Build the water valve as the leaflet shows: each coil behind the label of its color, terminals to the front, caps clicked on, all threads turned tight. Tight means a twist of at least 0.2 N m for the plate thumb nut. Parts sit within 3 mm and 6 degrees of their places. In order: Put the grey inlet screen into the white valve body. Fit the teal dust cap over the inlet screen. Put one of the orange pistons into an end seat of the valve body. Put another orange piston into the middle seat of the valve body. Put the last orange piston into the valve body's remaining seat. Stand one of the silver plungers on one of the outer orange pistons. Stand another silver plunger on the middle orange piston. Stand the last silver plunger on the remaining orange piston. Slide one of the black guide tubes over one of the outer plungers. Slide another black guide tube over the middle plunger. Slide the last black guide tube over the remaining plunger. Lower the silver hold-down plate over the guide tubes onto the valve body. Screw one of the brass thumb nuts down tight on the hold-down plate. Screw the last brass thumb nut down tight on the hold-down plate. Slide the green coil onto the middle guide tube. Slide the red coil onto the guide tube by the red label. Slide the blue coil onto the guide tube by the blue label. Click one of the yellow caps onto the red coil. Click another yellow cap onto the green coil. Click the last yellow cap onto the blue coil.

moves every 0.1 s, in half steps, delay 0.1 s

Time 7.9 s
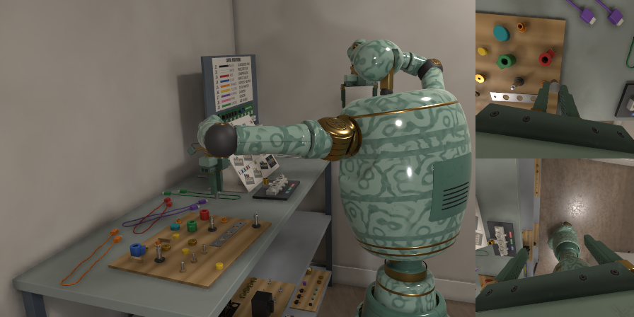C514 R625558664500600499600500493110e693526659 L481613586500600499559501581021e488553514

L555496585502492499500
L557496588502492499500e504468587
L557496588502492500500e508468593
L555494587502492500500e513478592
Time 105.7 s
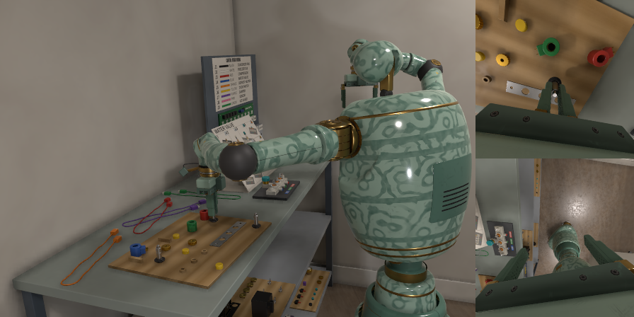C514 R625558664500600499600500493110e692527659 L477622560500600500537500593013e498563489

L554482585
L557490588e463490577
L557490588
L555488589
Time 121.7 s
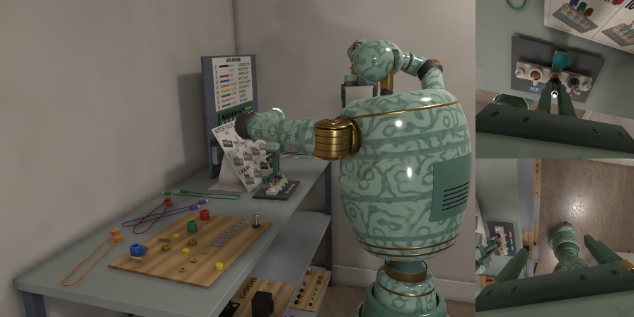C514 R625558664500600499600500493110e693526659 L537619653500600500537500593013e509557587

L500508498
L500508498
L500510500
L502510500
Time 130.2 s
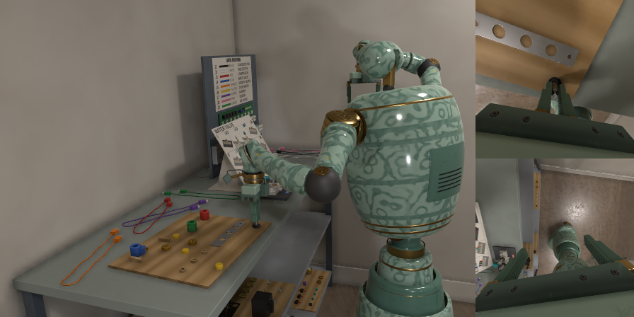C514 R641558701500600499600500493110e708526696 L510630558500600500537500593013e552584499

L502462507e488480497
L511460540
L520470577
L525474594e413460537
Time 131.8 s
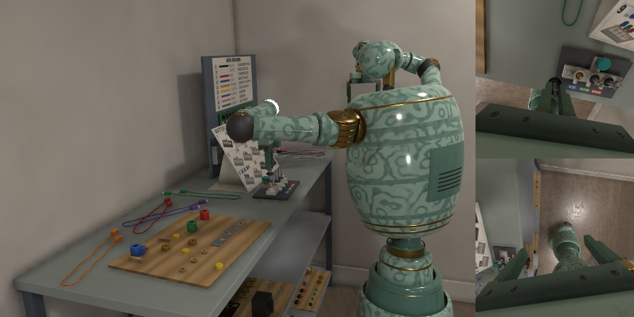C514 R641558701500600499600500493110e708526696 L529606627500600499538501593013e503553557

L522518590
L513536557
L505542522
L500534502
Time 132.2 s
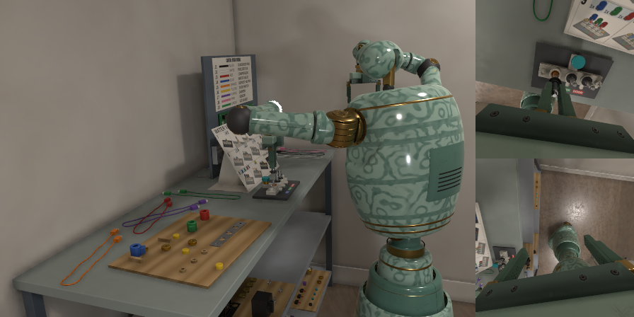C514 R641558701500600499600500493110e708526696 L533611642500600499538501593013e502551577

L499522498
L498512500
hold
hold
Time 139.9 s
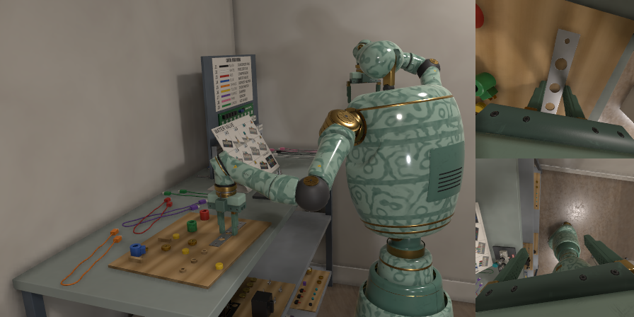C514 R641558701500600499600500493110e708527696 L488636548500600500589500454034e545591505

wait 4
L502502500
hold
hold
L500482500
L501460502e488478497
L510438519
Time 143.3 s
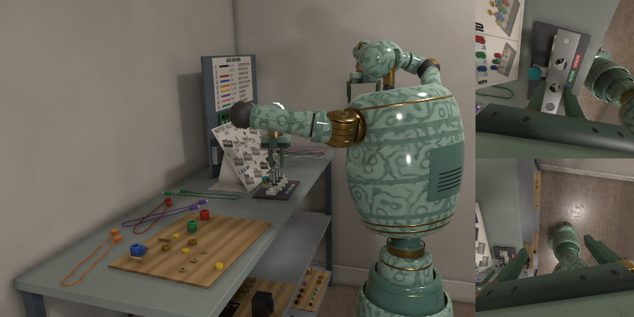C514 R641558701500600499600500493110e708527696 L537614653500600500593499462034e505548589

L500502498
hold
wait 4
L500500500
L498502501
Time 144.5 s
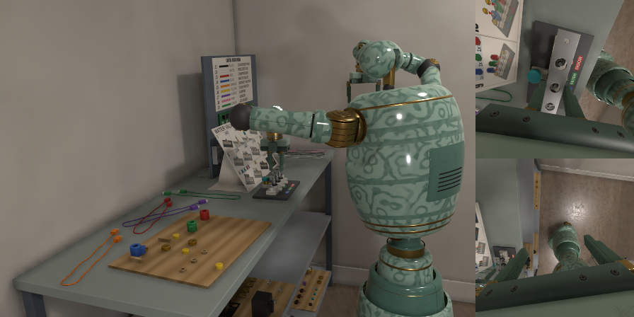C514 R641558701500600499600500493110e708527696 L537617653500600500593500462034e505550589

L500510500500500500500
L500510500
L500510500
L500508498
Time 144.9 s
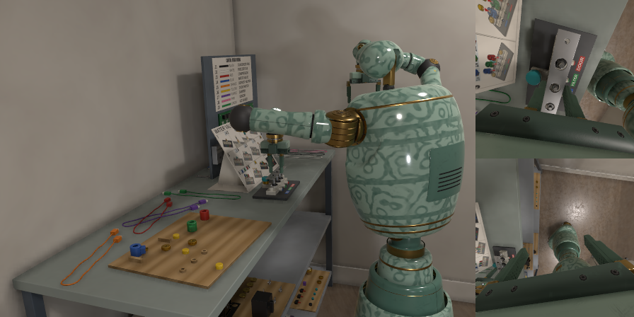C514 R641558701500600499600500493110e708527696 L537619653500600500593500463034e505551590

L500508498
L500510498
L500510500
L502510500
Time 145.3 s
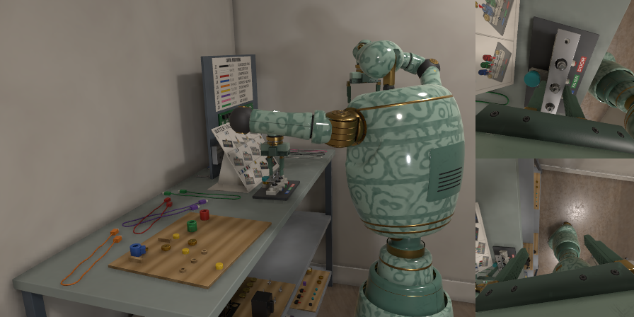C514 R641558701500600499600500493110e708527696 L537622653500600500593500463034e505553590

L502510500
L500508498
L500508498
L500510498
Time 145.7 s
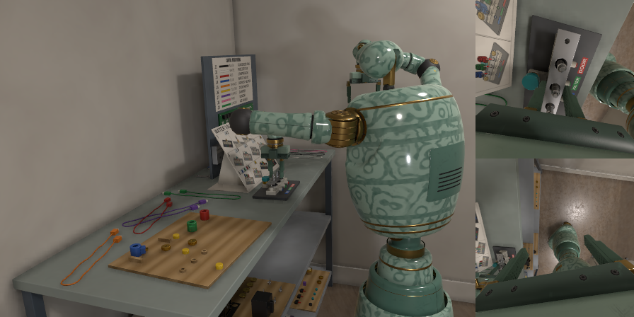C514 R641558701500600499600500493110e708527696 L537624653500600500593500463034e505554590

L500510500
L500510500
L500508500
L500504500
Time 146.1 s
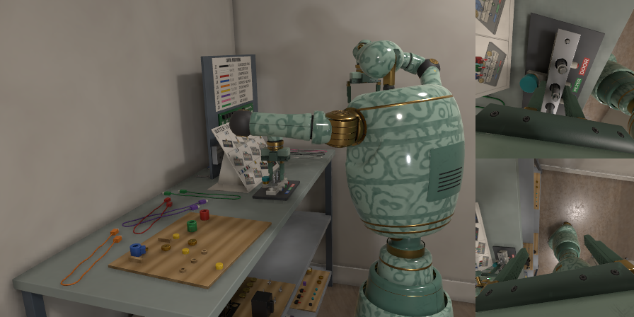C514 R641558701500600499600500493110e708527696 L537627653500600500593500463034e505555591

L500502500
hold
hold
L500500500500500500510
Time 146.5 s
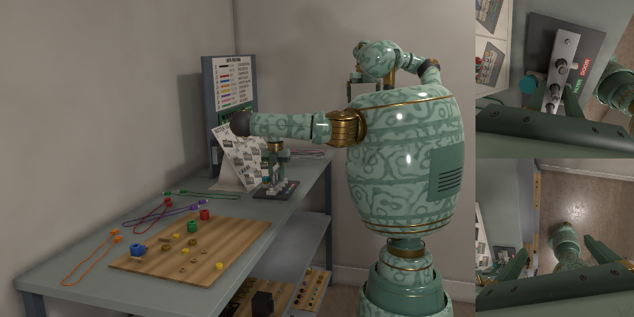C514 R641558701500600499600500493110e708527696 L537628653500600500593500463034e505556591

L500500500500500500509
hold
hold
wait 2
L500480500
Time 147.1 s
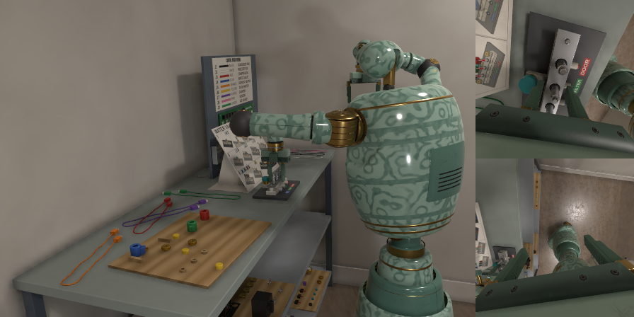C514 R641558701500600499600500493110e708527696 L537628653500600499593500463042e505556591

L499456498
L496430493
L490418481502498500497
L472440452500494500500
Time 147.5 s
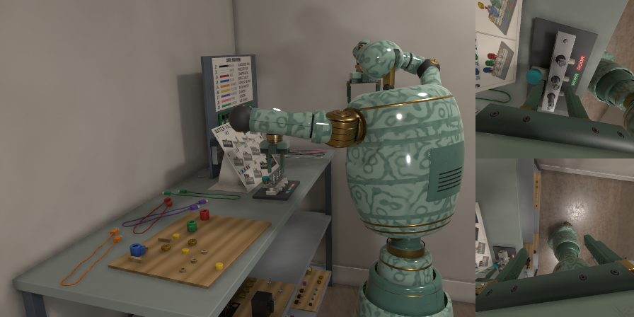C514 R641558701500600499600500493110e708527696 L536617652500600500593500463043e505551589

L454472425498492500500
L445496411498492500500
L446506409500492500500
L446508409500492500500
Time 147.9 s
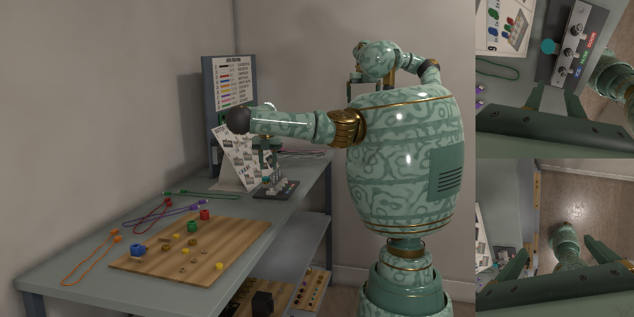C514 R641558701500600499600500493110e708527696 L526611637500600500595500468040e502550571

L445508411498492501500
L445510411498490501500
L446510409498490500500
L446508409498492500500
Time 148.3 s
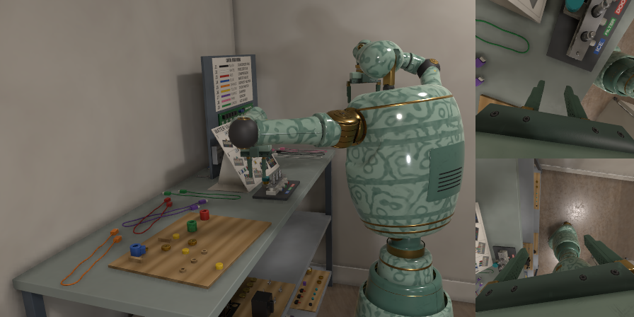C514 R641558701500600499600500493110e708527696 L515613618500600501597500475040e504556548

L445508411498492501500
L445510411498492501500
L444510408500490502500e548536427
L444508408500490500500e546536437
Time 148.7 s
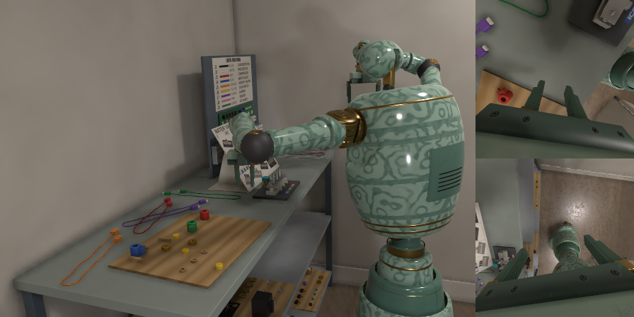C514 R641558701500600499600500493110e708527696 L503615599500600500598500481040e512563529

L446510409498492500500e547534443
L446510409498492501500
L445508411498492501500
L446508409498492501500e537522468
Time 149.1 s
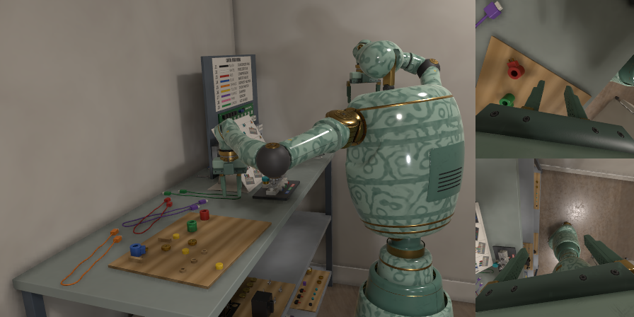C514 R641558701500600499600500493110e708527696 L491617579500600501599500487040e522570516

L446510409500490502500e533526475
L444510408500490500500e525518481
L446510409498492500500e520514486
L446508409498492501500e514514491
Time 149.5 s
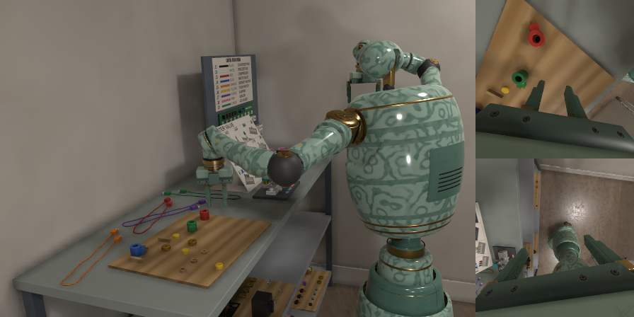C514 R641558701500600499600500493110e708527696 L479619560501600501600499494040e529575510

L446508409498492501500e507512498
L446508409498492501500e501514502
L447510413500490502500e499514506
L459518430500492502500
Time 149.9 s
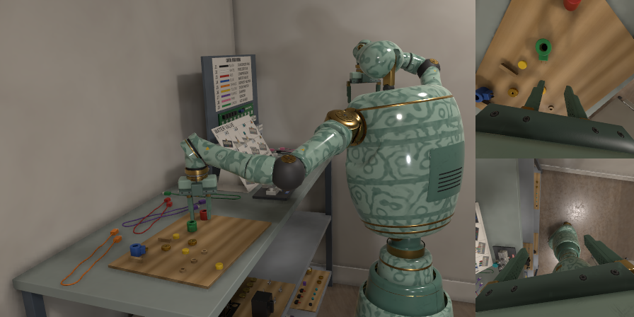C514 R641558701500600499600500493110e708527696 L467621541501600501600499500040e531578510

L471524452498494501500
L484524473
L494520490
L500512498
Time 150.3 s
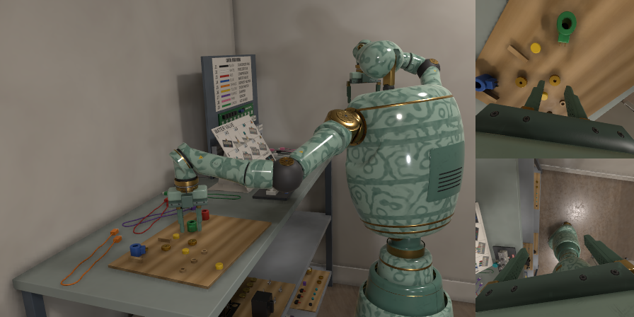C514 R641558701500600499600500493110e708527696 L461625532501600501600499504040e530579511

hold
hold
hold
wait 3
L500514498
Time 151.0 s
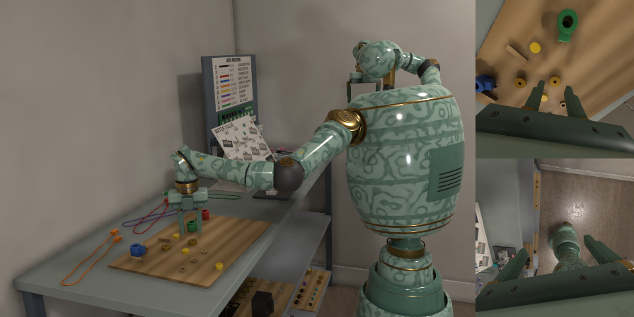C514 R641558701500600499600500493110e708527696 L461626532500600500600500504040e530580511

L500526498
L500530500e503516503
L500528500e503520505
L500522500
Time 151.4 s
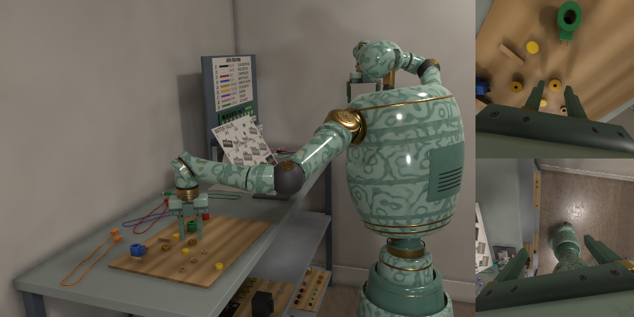C514 R641558701500600499600500493110e708527696 L461632532500600500600500504040e530582511

L500514500
hold
hold
L500500500
L500500500500500500461
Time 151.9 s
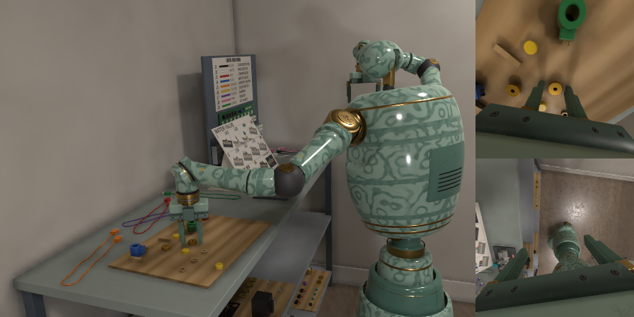C514 R641558701500600499600500493110e708527696 L461635532500600500600500504040e531584512

hold
L500500498
hold
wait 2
L502480500
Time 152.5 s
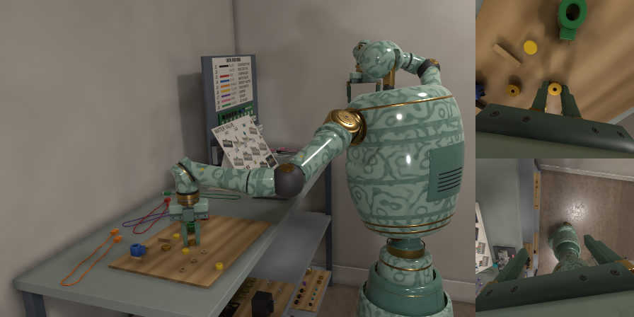C514 R641558701500600499600500493110e708527696 L461635532500600500600500504025e531584512

L505460505
L521448534500498500500
L539446567500494500500e502478490
L553462589500492498500e502480492
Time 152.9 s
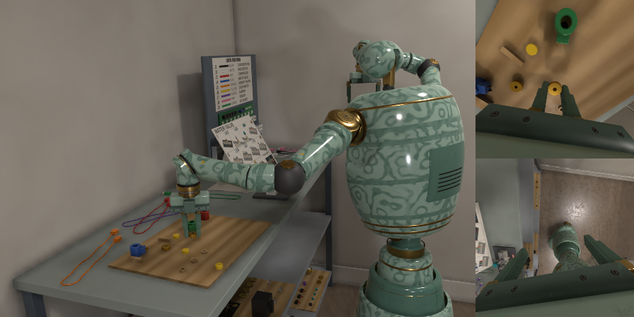C514 R641558701500600499600500493110e708527696 L463628535499600500600501504025e531581510

L560480599500492498500e497480497
L561488603500492498500e489478503
L563488606503492497500e478478513
L563486606503494497500e473478518
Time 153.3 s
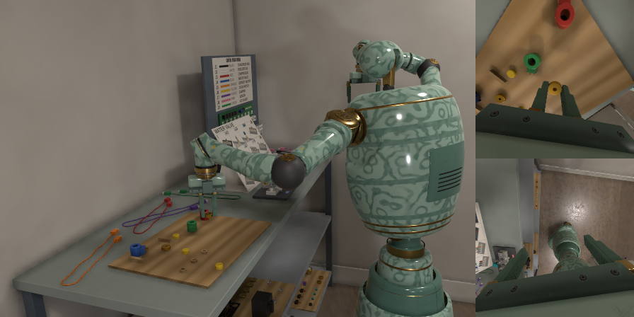C514 R641558701500600499600500493110e708527696 L475622556499600499599501511025e530576509

L563486606502494499500e468472523
L563486604500492498500e459472535
L563486604500492498500e452470546
L563486606502492499500e450470556
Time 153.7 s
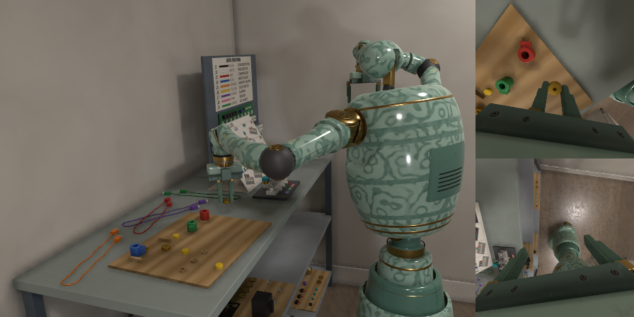C514 R641558701500600499600500493110e708527696 L489619578499600499599501516025e523571515

L563488606502492499500e447470565
L563486606502494499500
L563486606500494498500
L563486604500492498500
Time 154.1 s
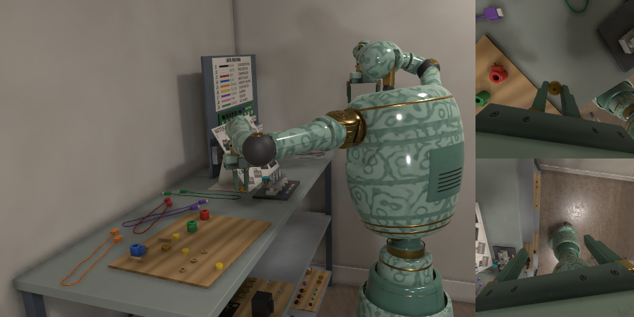C514 R641558701500600499600500493110e708527696 L502617601499600500598501521025e512564529

L563486604502492499500e461460604
L563484604502492499500e470460608
L563484606502492499500e479458614
L563486606502492499500
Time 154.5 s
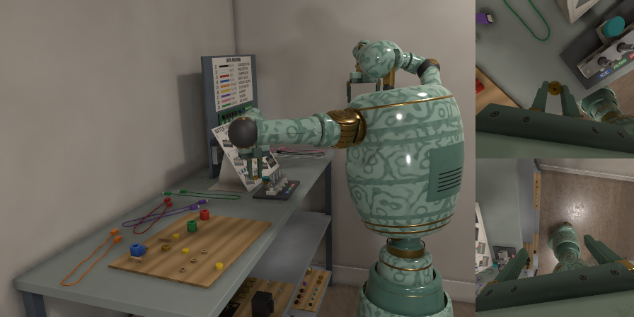C514 R641558701500600499600500493110e708527696 L516614623500600499596500527025e503555552

L561486605502492500500
L563486604502494500500
L563484604502494499500
L563486606502492499500
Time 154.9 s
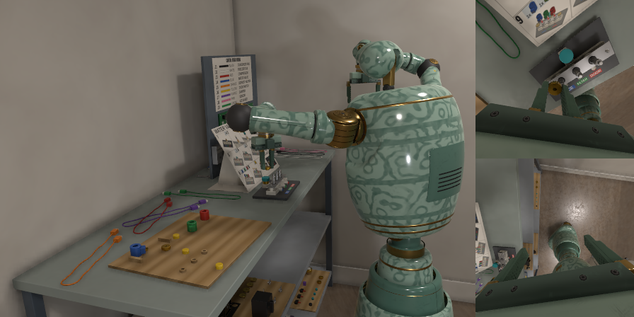C514 R641558701500600499600500493110e708527696 L527611643499600499595501532025e503548579

L561494603502492499500
L553516589502492500500
L541538570502494500500
L524550539
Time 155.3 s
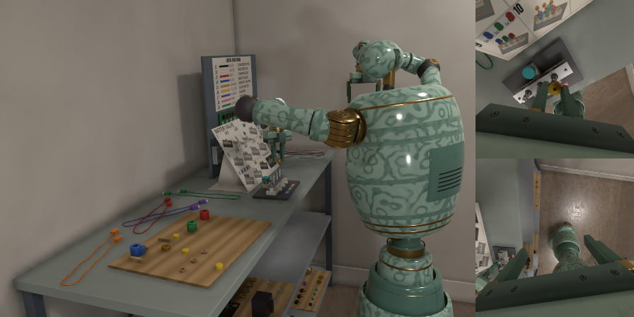C514 R641558701500600499600500493110e708527696 L542611667500600499593500538025e511545603

L507550514
L500538502
L500522500
L500510500
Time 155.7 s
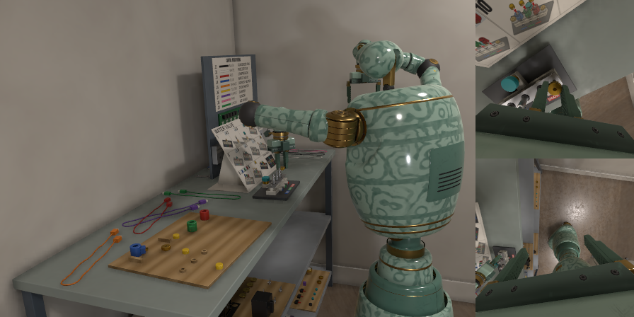C514 R641558701500600499600500493110e708527696 L545621672500600500592500539025e513551609

hold
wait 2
L500498498
hold
hold
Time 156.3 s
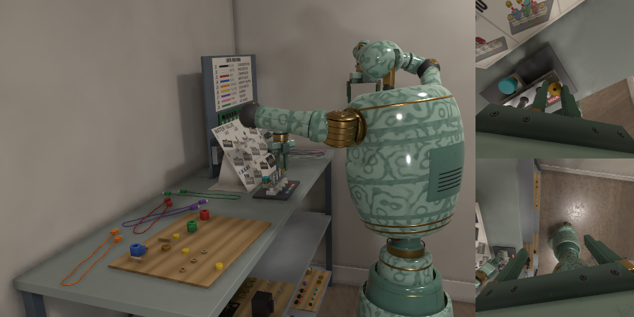C514 R641558701500600499600500493110e708527696 L545623672500600500592500539025e513552609

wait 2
L500500500
L498502500
L498506500
L499506498
L500506498
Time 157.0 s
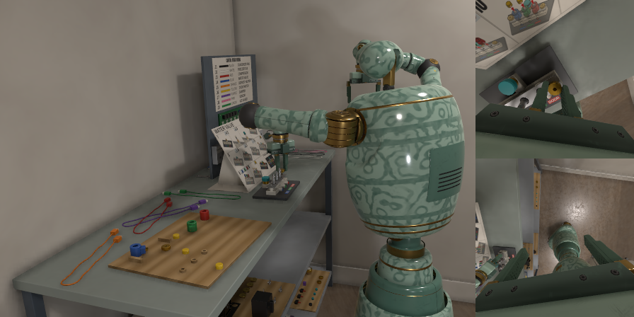C514 R641558701500600499600500493110e708527696 L544624672500600500592500539025e513552609

L500508498
L500508500
L500508500
L500500500
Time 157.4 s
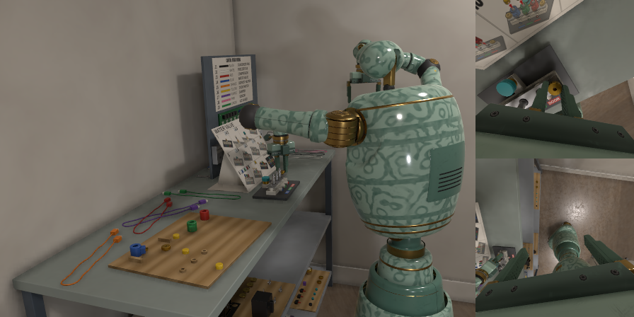C514 R641558701500600499600500493110e708527696 L545625672500600500592500539025e513553609

hold
hold
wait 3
L498500501500514500500
L498500501500534500500
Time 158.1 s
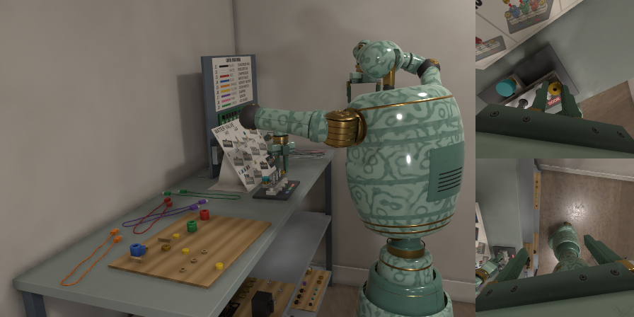C514 R641558701500600499600500493110e708527696 L545625672500600500593500537025e513553609

L498500501502566500500
L498500501502596500500
L498500501501610502500
L498500501501610502500
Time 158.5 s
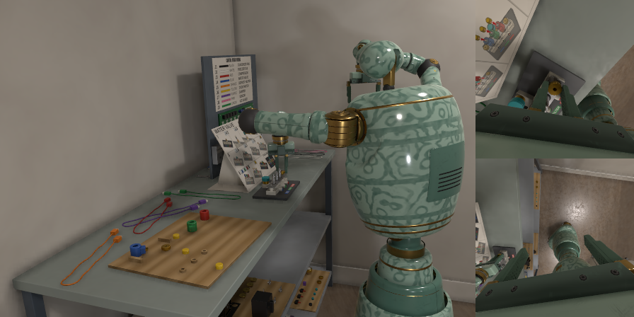C514 R641558701500600499600500493110e708527696 L544625672500600500598500482025e512557609

L498500501502610500500
L498500501501612502500
L498500501503612503500
L500500502504596501510
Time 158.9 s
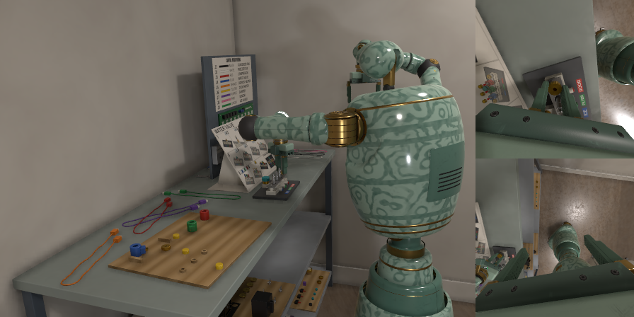C514 R641558701500600499600500493110e708527696 L544625672500600499553499415025e512563608

L500500502502518500506
L500500500500436500500
L500498498500398500500
L500498498500392500500
